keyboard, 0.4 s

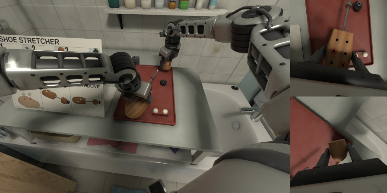R 122 366 616, -5 97 25, 74 -13 65, 54. L -23 355 334, 16 91 38, 91 1 -41, 81. Base. Head -26 46. Camera 427, 0 72 69, 100 0 0

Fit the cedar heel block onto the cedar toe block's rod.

R> i2 q46 l12 x10 L> d2 r1 s6 e4 x10
